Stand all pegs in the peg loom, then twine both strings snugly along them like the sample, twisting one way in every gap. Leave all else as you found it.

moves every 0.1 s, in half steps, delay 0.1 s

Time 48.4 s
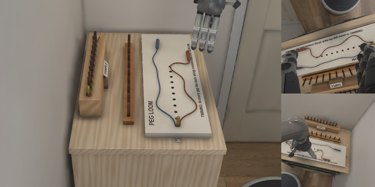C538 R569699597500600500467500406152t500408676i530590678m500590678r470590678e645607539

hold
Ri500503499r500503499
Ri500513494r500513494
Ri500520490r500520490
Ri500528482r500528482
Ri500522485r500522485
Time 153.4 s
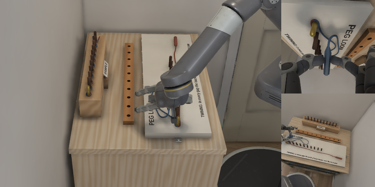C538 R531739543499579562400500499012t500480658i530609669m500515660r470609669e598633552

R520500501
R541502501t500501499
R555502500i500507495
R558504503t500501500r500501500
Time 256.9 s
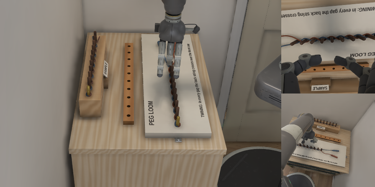C538 R535725590500600501492501400029t500473658i530623659m500525660r470624657e623612597

R504502443499486502500
R502500473500492500500
R499500492
hold
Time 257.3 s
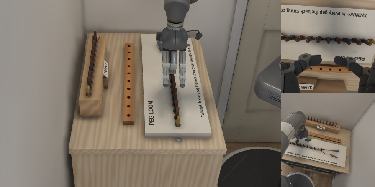C538 R535725580500600501502501400029t500473658i530623659m500525660r470624657e622612594

hold
hold
hold
hold
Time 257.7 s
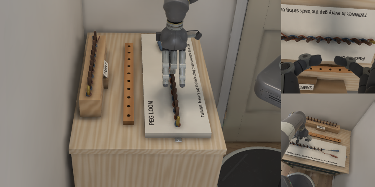C538 R535726580500600500501500400029t500473658i530623659m500525660r470624657e622612595

hold
hold
hold
hold
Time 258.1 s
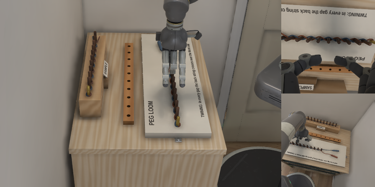C538 R535726580500600500501500400029t500473658i530623659m500525660r470624657e622612595

hold
hold
hold
hold
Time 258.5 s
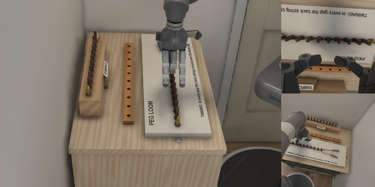C538 R535726580500600500501500400029t500473658i530623659m500525660r470624657e622612595

done
